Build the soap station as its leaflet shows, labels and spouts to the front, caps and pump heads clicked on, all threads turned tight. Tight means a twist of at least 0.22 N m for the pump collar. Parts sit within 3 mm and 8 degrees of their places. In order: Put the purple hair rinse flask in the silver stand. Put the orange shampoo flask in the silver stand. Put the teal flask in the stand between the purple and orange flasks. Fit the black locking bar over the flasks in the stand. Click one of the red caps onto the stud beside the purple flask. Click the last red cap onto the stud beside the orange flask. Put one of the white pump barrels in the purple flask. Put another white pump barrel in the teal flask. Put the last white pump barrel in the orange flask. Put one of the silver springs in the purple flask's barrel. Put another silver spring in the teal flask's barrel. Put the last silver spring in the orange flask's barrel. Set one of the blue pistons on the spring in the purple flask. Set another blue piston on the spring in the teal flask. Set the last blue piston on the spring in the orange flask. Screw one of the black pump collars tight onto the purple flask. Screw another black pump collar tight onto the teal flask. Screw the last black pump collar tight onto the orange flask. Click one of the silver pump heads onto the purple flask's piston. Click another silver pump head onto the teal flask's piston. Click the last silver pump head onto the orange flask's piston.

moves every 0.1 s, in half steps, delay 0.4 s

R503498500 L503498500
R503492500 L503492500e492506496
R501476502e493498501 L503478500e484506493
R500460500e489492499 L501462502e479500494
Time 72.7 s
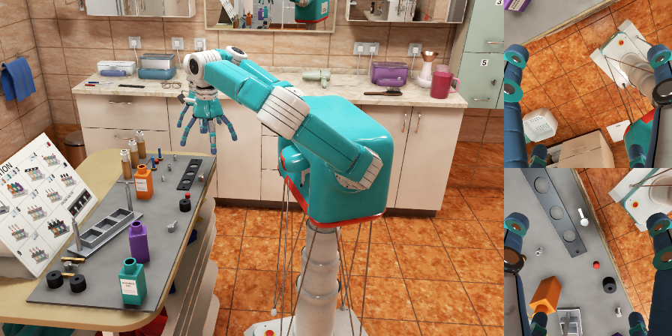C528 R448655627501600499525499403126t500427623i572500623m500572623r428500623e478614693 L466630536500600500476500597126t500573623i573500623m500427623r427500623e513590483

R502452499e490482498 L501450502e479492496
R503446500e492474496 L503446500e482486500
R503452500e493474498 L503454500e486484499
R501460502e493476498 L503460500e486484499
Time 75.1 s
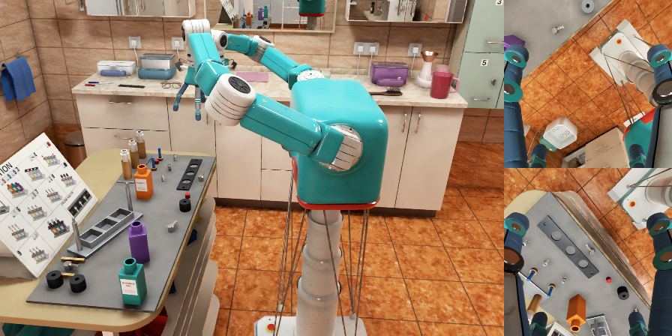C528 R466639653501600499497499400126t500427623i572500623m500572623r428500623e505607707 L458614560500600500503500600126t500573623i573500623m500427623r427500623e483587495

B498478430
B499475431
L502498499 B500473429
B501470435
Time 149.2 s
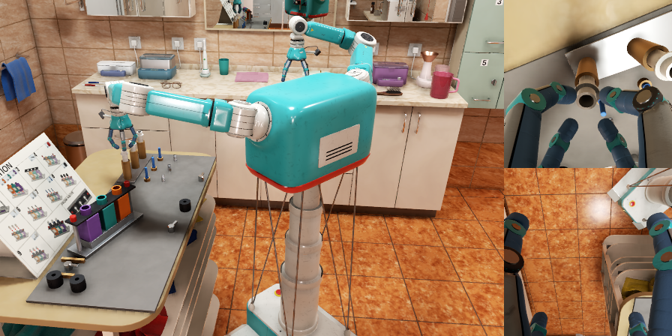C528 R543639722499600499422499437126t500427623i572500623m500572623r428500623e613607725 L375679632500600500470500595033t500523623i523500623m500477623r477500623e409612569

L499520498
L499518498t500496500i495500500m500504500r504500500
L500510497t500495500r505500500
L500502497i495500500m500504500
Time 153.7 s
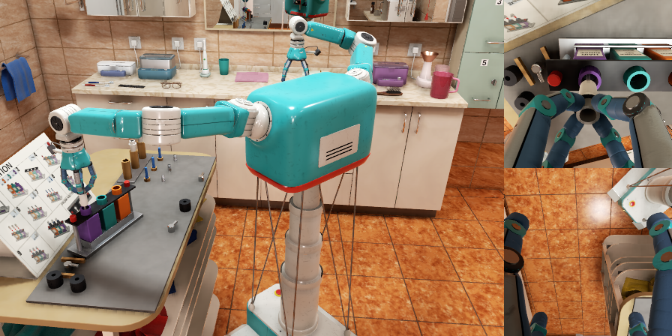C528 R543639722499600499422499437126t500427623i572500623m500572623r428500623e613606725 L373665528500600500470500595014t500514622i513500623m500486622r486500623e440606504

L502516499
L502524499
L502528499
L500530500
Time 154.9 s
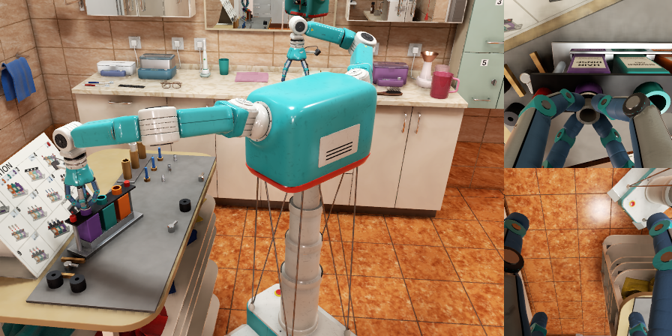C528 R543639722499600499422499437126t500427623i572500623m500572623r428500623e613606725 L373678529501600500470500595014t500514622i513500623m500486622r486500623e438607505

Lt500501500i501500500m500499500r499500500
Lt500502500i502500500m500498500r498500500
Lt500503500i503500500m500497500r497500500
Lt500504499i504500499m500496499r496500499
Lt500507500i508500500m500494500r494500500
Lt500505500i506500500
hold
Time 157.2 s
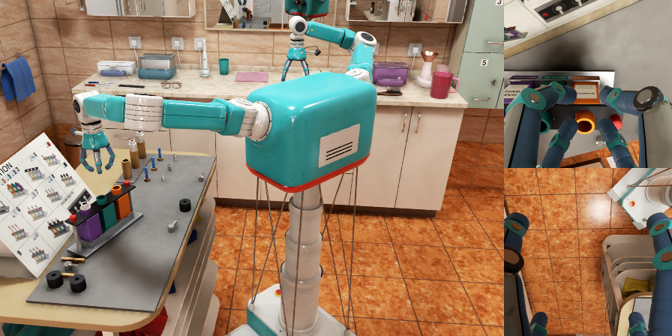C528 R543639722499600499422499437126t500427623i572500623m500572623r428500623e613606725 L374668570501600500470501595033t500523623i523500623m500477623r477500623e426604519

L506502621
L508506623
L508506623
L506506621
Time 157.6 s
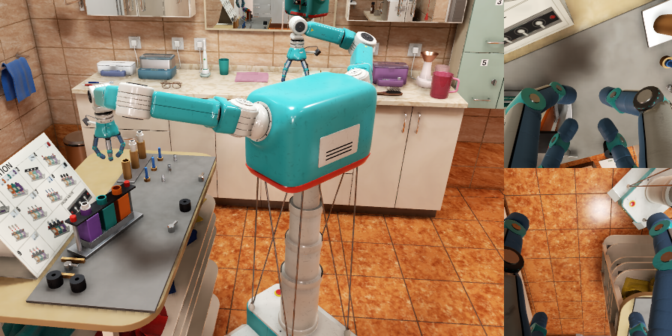C528 R543639722499600499422499437126t500427623i572500623m500572623r428500623e613607725 L375670597500600500470500595033t500523623i523500623m500477623r477500623e416602537

L506506621
L507506619
L508506607
L508508589
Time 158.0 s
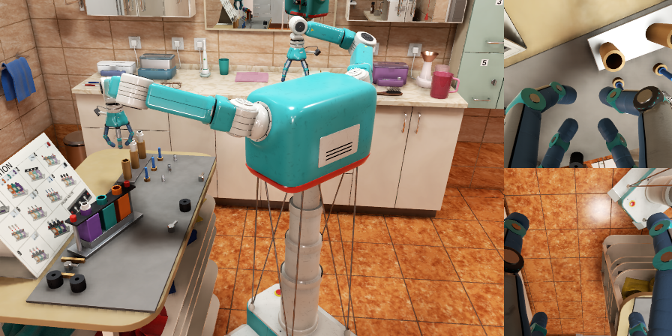C528 R543639722499600499422499437126t500427623i572500623m500572623r428500623e613607725 L376672624501600500470501595033t500523623i523500623m500477623r477500623e411603560

L505518553
L501526517
L500518500
L500504497501500502500
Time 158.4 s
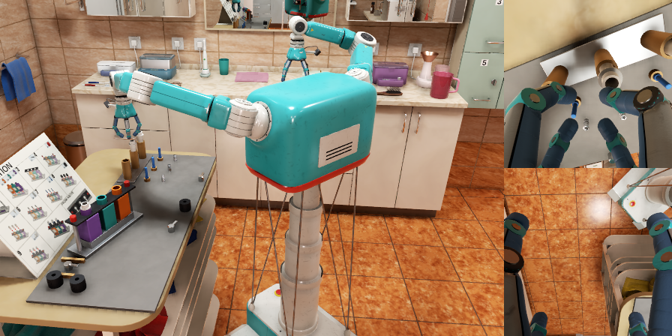C528 R543639722499600499422499437126t500427623i572500623m500572623r428500623e613607725 L377674649501600500470501595033t500523623i523500623m500477623r477500623e413609586

hold
hold
L502506499
L502516499
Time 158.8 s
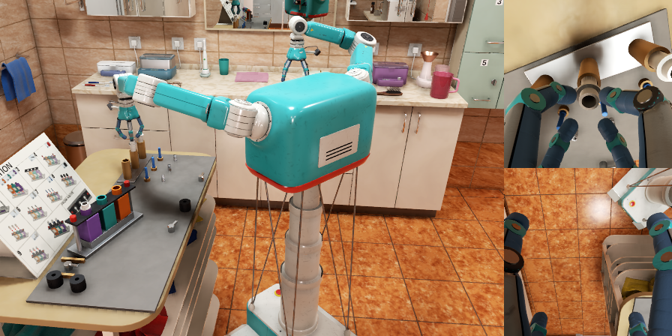C528 R543639722499600499422499437126t500427623i572500623m500572623r428500623e613607725 L377678654501600500470500595033t500523623i523500623m500477623r477500623e414613594

L503520497
L503518497t500497500i496500500m500504500r504500500
L503510497i495500500r505500500
L502502499t500496501i495500500m500504500r505500500
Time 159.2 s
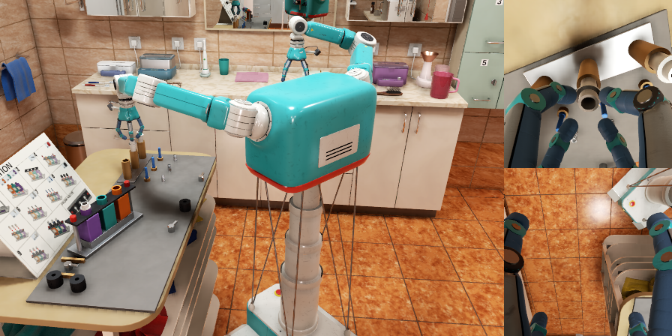C528 R543639722499600499422499437126t500427623i572500623m500572623r428500623e613607725 L377680654500600500470500595033t500523623i523500623m500477623r477500623e414613593

L502498499t500496501i495500500m500505500r505500500
Lt500496500i495500500r505500500
Lt500495500i495500500m500505500r505500500
Lt500495500i495500500m500505500r506500500
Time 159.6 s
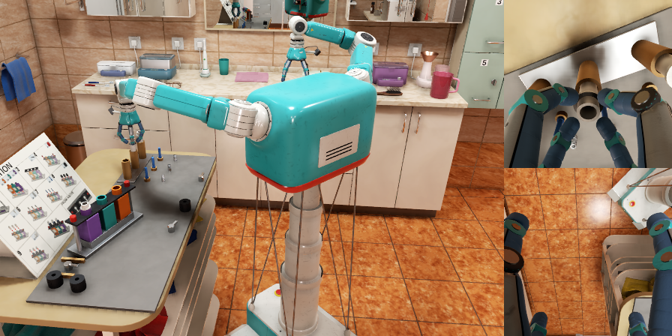C528 R543639722499600499422499437126t500427623i572500623m500572623r428500623e613607725 L377683654500600500470500595027t500521623i520500623m500480623r480500623e414615593

Lt500497500i499500499m500505500r501500499
Lt500493496i488500494m500510495r512500494
L502496499t500486491i478500486m500520487r522500486
L502480499t500480487i471500480m500528480r529500480e503486500
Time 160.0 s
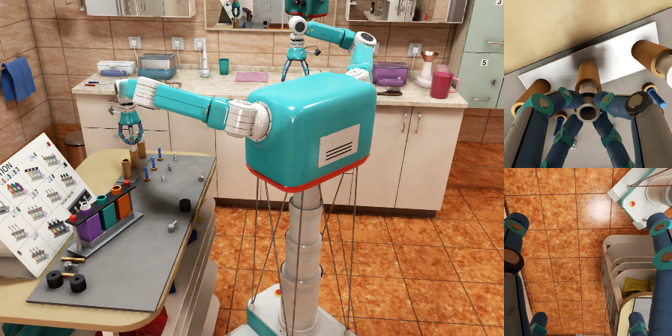C528 R543639722499600499422499437126t500427623i572500623m500572623r428500623e613607725 L377683654500600500470500595019t500516623i516500624m500484623r484500624e414615593

L502460499t500481488i472500481m500526481e503478500
L502432499i473500482m500526482e506464498
L500408497t500482489e507458496
L499388498
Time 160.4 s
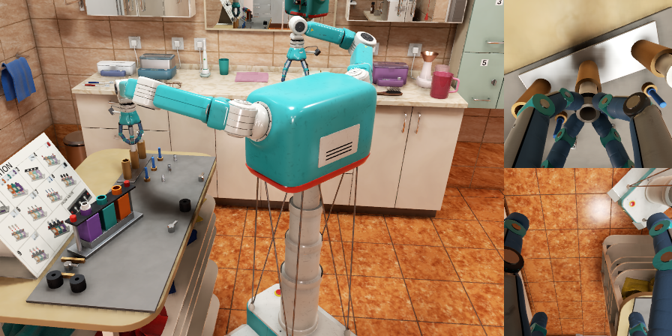C528 R543639722499600499422499437126t500427623i572500623m500572623r428500623e613607725 L377683654500600500470500595015t500514623i514500623m500486623r486500623e414615593

L502384493
L503402459
L502430421
L501458391
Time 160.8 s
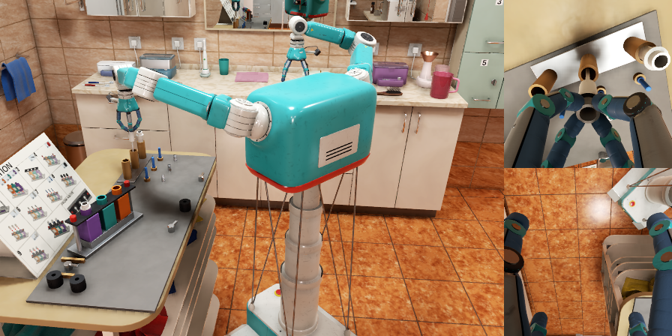C528 R543639722499600499422499437126t500427623i572500623m500572623r428500623e613607725 L377667654500600500470500595014t500514622i514500622m500486622r486500623e415608593

L501478378
L502486377
L504486375
L504486375
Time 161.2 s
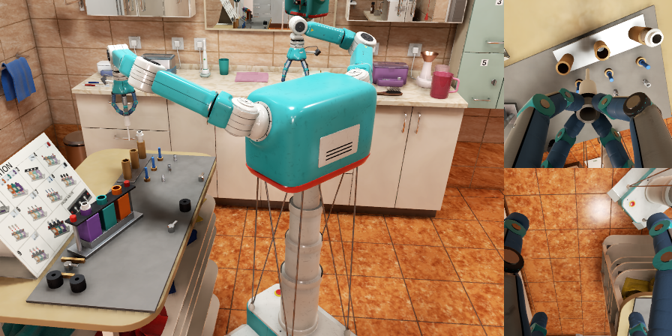C528 R543639722499600499422499437126t500427623i572500623m500572623r428500623e613607725 L378649642500600500470500595014t500514622i514500622m500486622r486500623e415598584

L503484374
L502484377499500498500
L502486377
L504486375
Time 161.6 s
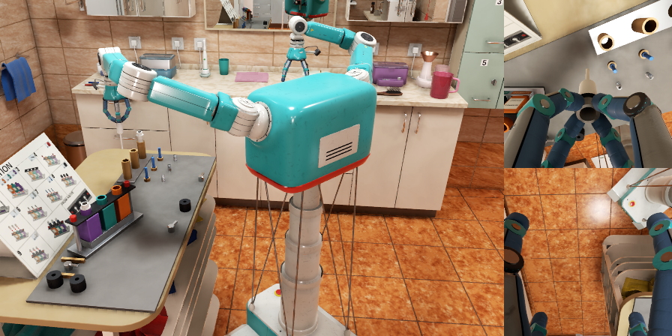C528 R543639722499600499422499437126t500427623i572500623m500572623r428500623e613607725 L378646616500600500470500595014t500514622i514500622m500486622r486500623e415595556

L503486374
L502486377
L502486377
L502486377
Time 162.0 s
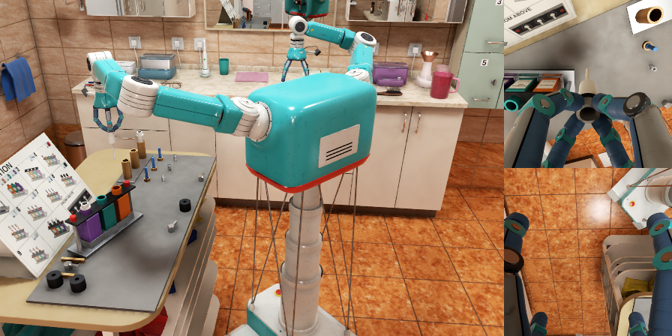C528 R543639722499600499422499437126t500427623i572500623m500572623r428500623e613607725 L379644589500600500470500596014t500514622i514500622m500486622r486500623e420598533

L503494381e541536443
L504528404
L502566436
L501588466
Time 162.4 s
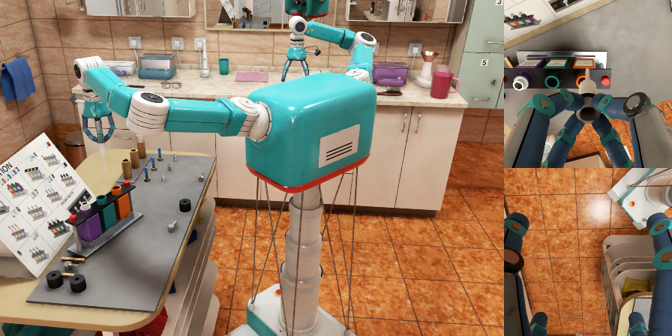C528 R543639722499600499422499437126t500427623i572500623m500572623r428500623e613607725 L380641562500600500470500596014t500514622i514500622m500486622r486500623e430603515

L500588490
L500568497
L502546499500500500500
L502522499
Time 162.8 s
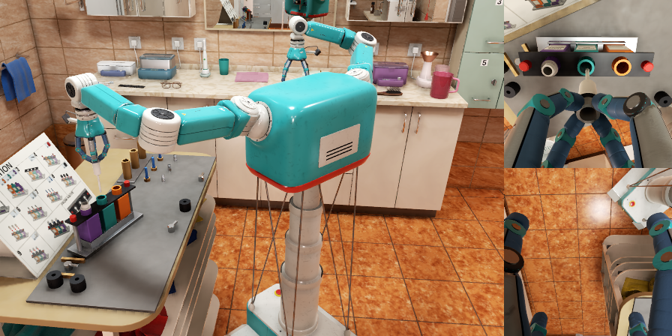C528 R543639722499600499422499437126t500427623i572500623m500572623r428500623e613606725 L380651543500600500470500596014t500514622i514500622m500486622r486500623e438610505

hold
hold
hold
hold
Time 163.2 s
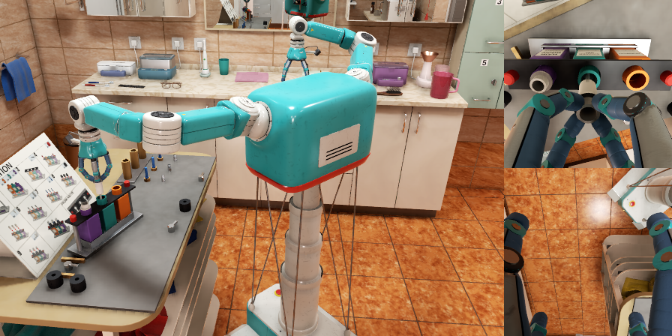C528 R543639722499600499422499437126t500427623i572500623m500572623r428500623e613606725 L380665543500600500470500596014t500514622i514500622m500486622r486500623e440610503

L500498500
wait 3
L501506502
L501514502503500500500e502506499
L502512499e499512498
L500508497e497508500
L502516499500500500500
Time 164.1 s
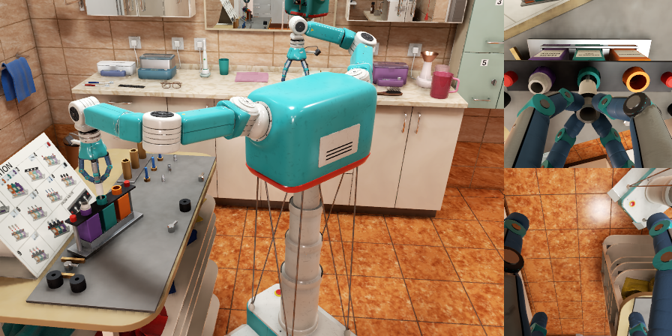C528 R543639722499600499422499437126t500427623i572500623m500572623r428500623e613606725 L380665543500600500470500596014t500514622i514500622m500486622r486500623e440610503

L502526499
L500528500
L500528500
L502528499t500481488i474501483r527501482
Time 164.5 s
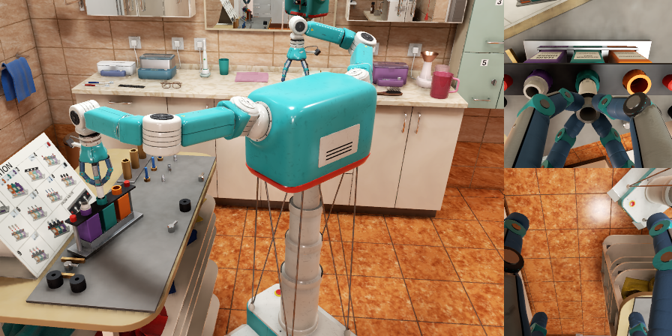C528 R543639722499600499422499437126t500427623i572500623m500572623r428500623e613606725 L380668544500600501470499596014t500514622i514500622m500486622r486500623e440612503

L502526499
L500516497
hold
hold
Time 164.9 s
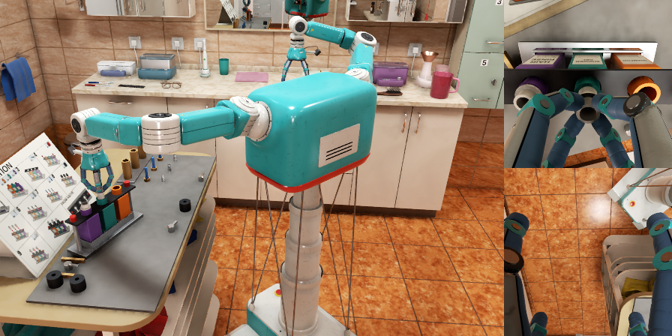C528 R543639722499600499422499437126t500427623i572500623m500572623r428500623e613606725 L380674544500600501470499596014t500514622i514500622m500486622r486500623e439611503

Lt500486491i479500488m500520487r521500487
Lt500495498i493500497m500507497r508500497
Lt500501500i501500500m500499500r499500500
Lt500502500i502500500m500498500r498500500
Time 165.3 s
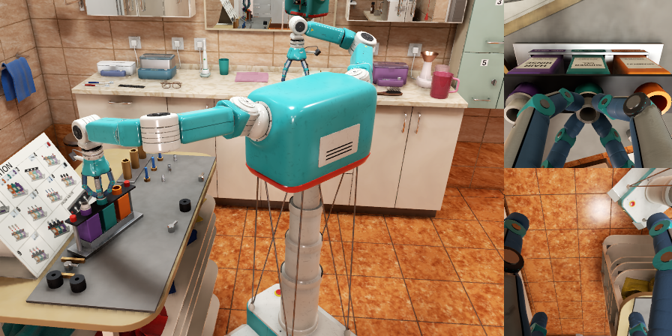C528 R543639722499600499422499437126t500427623i572500623m500572623r428500623e613606725 L380678543500600501470499595014t500514622i514500622m500486622r486500623e439611504

Lt500503500i503500500m500497500r497500500
Lt500504500i504500500m500497500r496500500
Lt500506500i506500500m500494500r493500500
hold
Li504500500
Lm500497500
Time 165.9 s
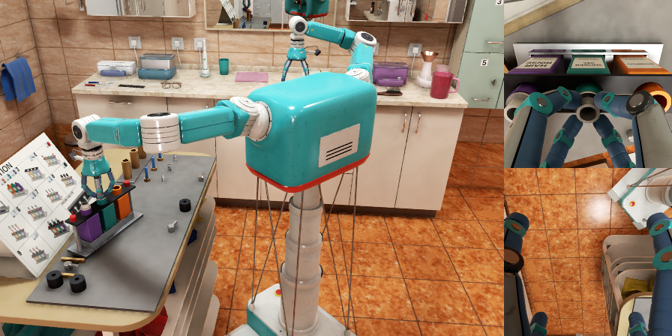C528 R543639722499600499422499437126t500427623i572500623m500572623r428500623e613606725 L380678543500600501470499595021t500517623i517500623m500483623r483500623e439611504

L500496500
L501484502
L503472500
L502458499
L502450499
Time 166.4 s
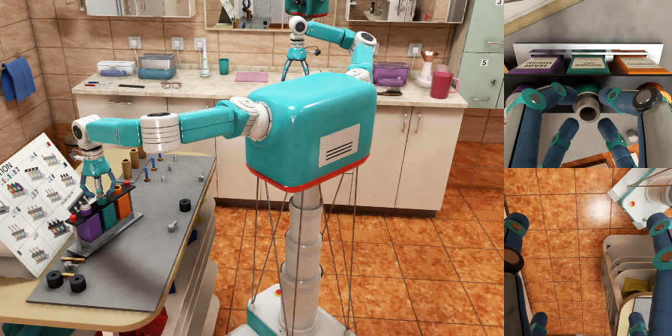C528 R543639722499600499422499437126t500427623i572500623m500572623r428500623e613606725 L380678543500600501470499595031t500523623i523500623m500478623r477500623e439611504

L502454499
L500466500e502504499
L500482500e500504500
Le500502500
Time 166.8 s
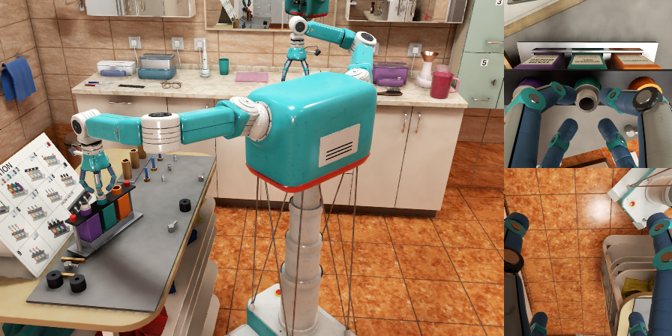C528 R543639722499600499422499437126t500427623i572500623m500572623r428500623e613606725 L380673544500600501470499596033t500523623i523500623m500477623r477500623e440611503

L502496499
hold
B500500499
B500500490
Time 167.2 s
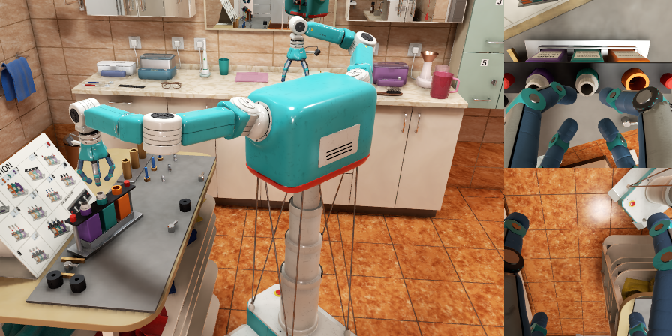C528 R543639722499600499422499437126t500427623i572500623m500572623r428500623e613607725 L380666544500600501470499596033t500523623i523500623m500477623r477500623e440611503

B499500473
L498498501 B498500455
R504498499 L500498503 B498499444
B498498439
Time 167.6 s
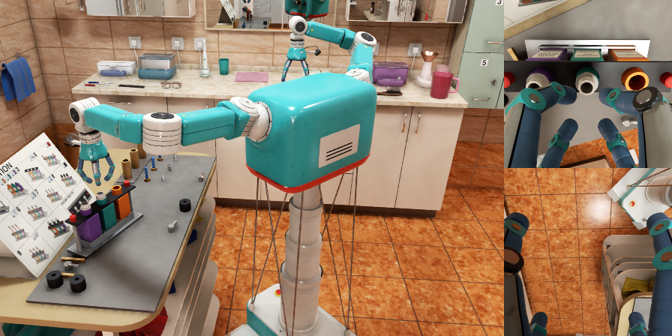C528 R543639722499600499422499437126t500427623i572500623m500572623r428500623e613607725 L380665543500600501470499596033t500523623i523500623m500477623r477500623e440611503

R501498502 B498497441
B498495449
B498494465
L502498499 B499492482
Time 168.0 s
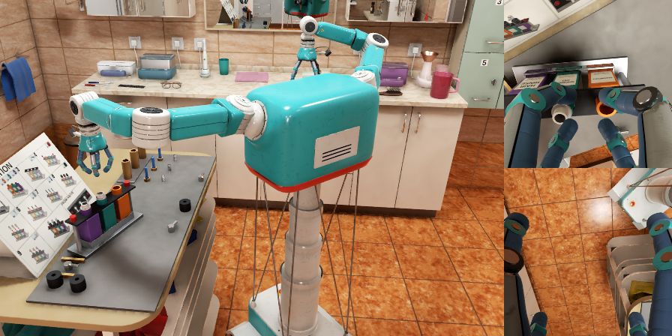C528 R556639721499600499416499446126t500427623i572500623m500572623r428500623e626607716 L375666561500600501481499598033t500523623i523500623m500477623r477500623e429611515

R499498498 L502498496
R497498500 L501498494
hold
hold
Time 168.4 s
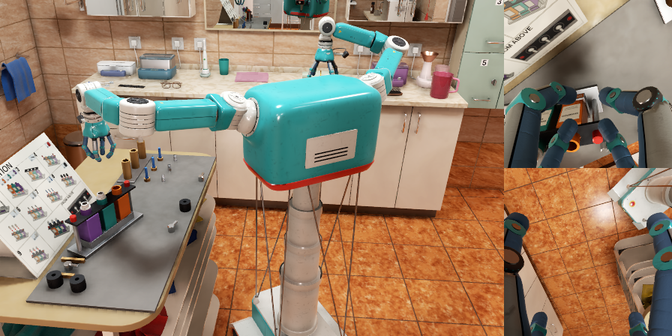C528 R572639717499600499409499458126t500427623i572500623m500572623r428500623e641607703 L370666585500600501495499600033t500523623i523500623m500477623r477500623e418611531

hold
hold
L501482502 B500500500
L502468512
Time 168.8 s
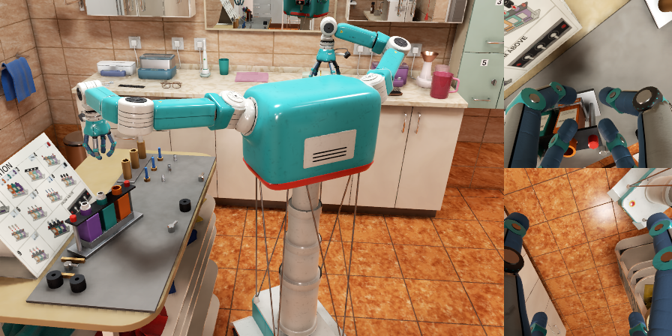C528 R573639717499600499409499460126t500427623i572500623m500572623r428500623e642607702 L370666587500600501496499600033t500523623i523500623m500477623r477500623e417611532

L505480547
L511500579
L514512602
L514516618
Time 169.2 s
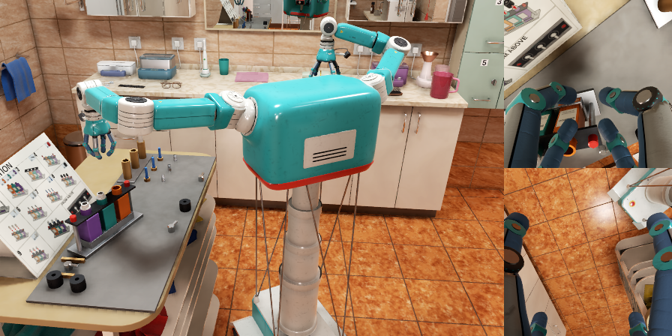C528 R573639717499600499409499460126t500427623i572500623m500572623r428500623e641607702 L370664587500600501496499600033t500523623i523500623m500477623r477500623e417611533

L515516622
L515514622
L515514619501500502500e479474610
L515514622
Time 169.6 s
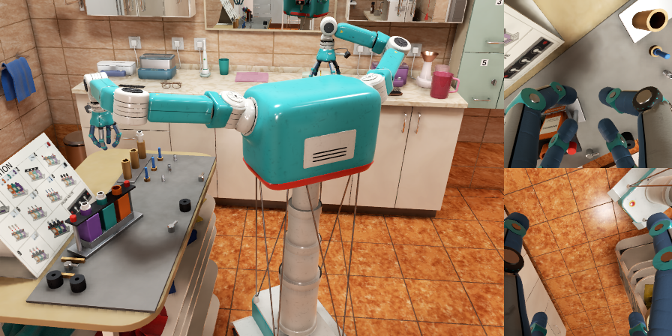C528 R573639717499600499409499460126t500427623i572500623m500572623r428500623e642607702 L372663603500600501496499600033t500523623i523500623m500477623r477500623e411606543

L515514622
L516516621
L515514619501500502500
L515514619
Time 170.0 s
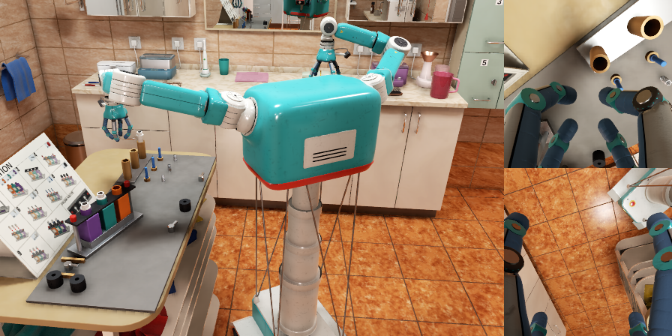C528 R573639717499600499409499460126t500427623i572500623m500572623r428500623e642607702 L375667629501600500496500600033t500523623i523500623m500477623r477500623e405600566

L515514609
L514516589
L509524555
L504528520
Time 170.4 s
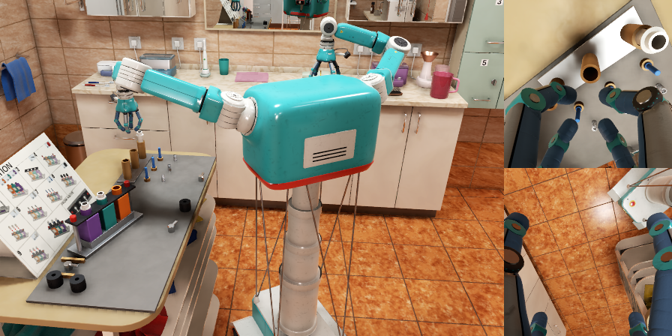C528 R573639717499600499409499460126t500427623i572500623m500572623r428500623e642607702 L377671656500600500496500600033t500523623i523500623m500477623r477500623e404600592

L498518501
hold
hold
L502496499
